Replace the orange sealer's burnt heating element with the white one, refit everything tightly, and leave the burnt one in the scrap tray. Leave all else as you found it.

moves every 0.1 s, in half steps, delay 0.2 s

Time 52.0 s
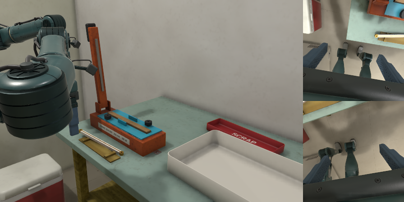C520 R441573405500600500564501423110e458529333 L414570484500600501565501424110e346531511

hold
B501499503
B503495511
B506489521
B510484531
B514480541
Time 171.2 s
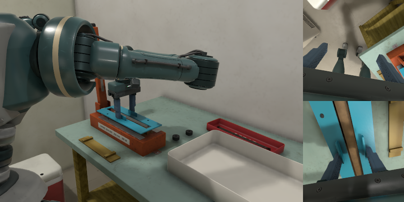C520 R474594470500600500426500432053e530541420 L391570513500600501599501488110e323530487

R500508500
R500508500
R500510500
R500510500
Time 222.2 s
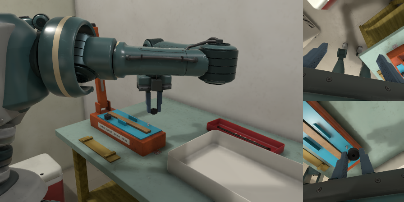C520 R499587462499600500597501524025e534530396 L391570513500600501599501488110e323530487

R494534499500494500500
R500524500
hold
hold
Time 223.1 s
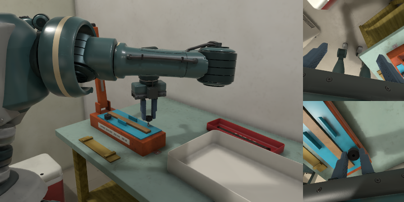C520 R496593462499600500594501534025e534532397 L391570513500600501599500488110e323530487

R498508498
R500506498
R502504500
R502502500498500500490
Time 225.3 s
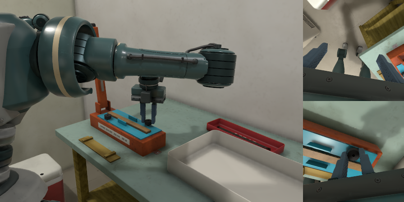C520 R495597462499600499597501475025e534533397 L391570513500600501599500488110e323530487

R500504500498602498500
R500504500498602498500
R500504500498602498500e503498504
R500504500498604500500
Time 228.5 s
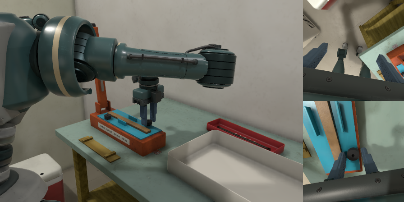C520 R496597462499600499568501573033e534533398 L391570513500600501599501488110e323530487

R498500500500436500500
R500500500500408502500
R500500500500398502500
R500500500502396500500
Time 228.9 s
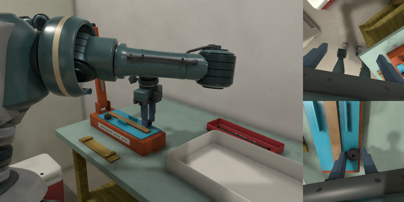C520 R495597462499600499550501587033e534534398 L391570513500600501599500488110e323530487

R500500500502398500500
R500498500500400500500
R500500500500398500500
R500500502500398502500
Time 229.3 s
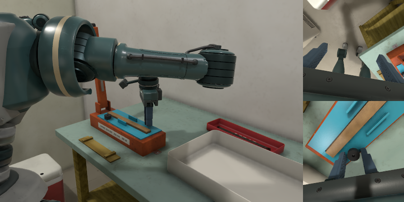C520 R495597461499600500475500597033e534533397 L391570513500600501599500488110e323530487

R500500500500398502500
R500500500500398500500
R500500500502398500500
R500500500500398502500
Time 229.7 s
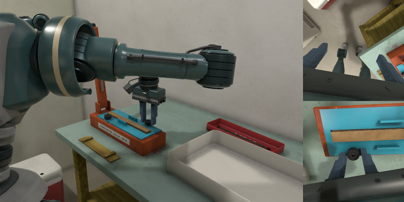C520 R495597462499600499414499551033e534533398 L391570513500600501599500488110e323530487

R500500500500398502500
R500500500500396500500
R500500500502398500500
R500500500500398502500
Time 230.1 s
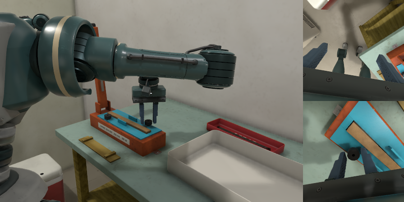C520 R495597462499600499403499476033e534533398 L391570513500600501599500488110e323530487

R500500500500398500500
R500500500500400500500
R500500500500396502500
R500500500500398502500
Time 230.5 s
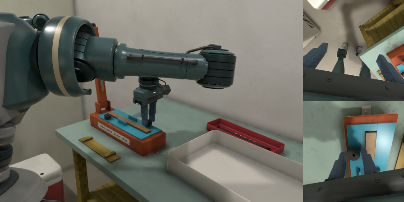C520 R496597462499600500447499415033e534534398 L391570513500600501599501488110e323530487

R500500500502398500500
R500500500502396500500
R500500500500398500500
R500500500500398500500
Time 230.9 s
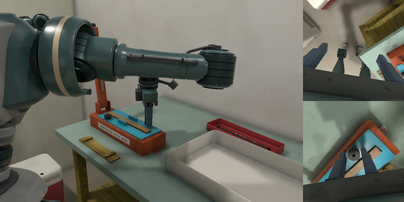C520 R495597462499600499512500401033e534533397 L391570513500600501599500488110e323530487

R500500500500398502500
R500500500500396502500
R500500500500398500500
R500500500500398500500
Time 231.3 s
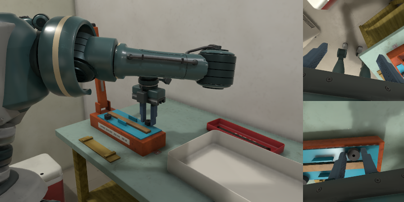C520 R495597462499600500584501446033e534533397 L391570513500600501599500488110e323530487

R500500500500398500500
R500500500500422500500
R500500500500462500500
hold
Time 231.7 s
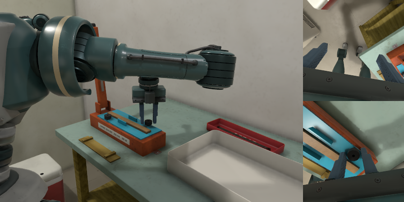C520 R496597462499600499598501520033e534534398 L391570513500600501599500488110e323530487

hold
R500500500500500500478
hold
hold
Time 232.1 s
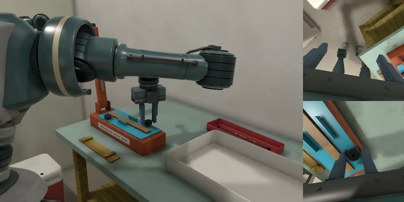C520 R495597462499600499593501537033e534534398 L391570513500600501599500488110e323530487

hold
R500500500500524500500
R500500500500566500500
R500500500500592500500
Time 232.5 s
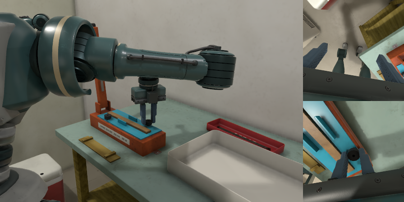C520 R495597462499600499593501537025e534534398 L391570513500600501599500488110e323530487

R500500500500600498500
R500500500500602498500
R500500500500602498500
R500500500498602498500
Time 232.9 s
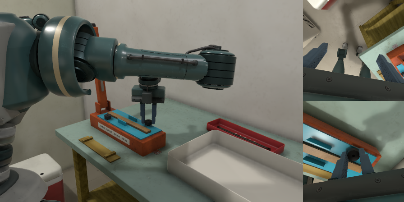C520 R495597462499600499599501486025e534534397 L391570513500600501599501488110e323530487

R500500500498602498500
R500500500498602498500
R500500500498602498500e501496506
R500500500498602498500
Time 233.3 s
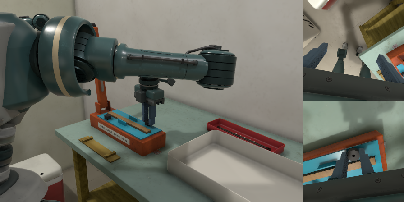C520 R496597462498600500561501421025e534534397 L391570513500600501599501488110e323530487

R500500500498602498500
R500500500498602498500
R500500500496602499500
R500500502496602501500
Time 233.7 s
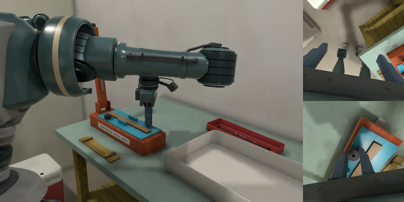C520 R496597461499600501478500402025e534532397 L391570513500600501599501488110e323530487

R500500502498604500500
R500500502498602500500
R500500502498602500500
R500500502498602500500
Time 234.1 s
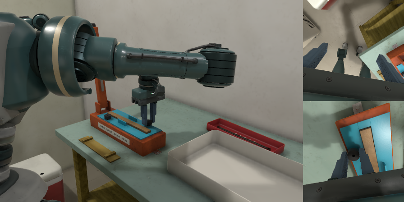C520 R496597461499600501416500446025e534533397 L391570513500600501599500488110e323530487

R500500502498602500500
R500500502498602500500
R500500502500604500500
R500500502500602500500
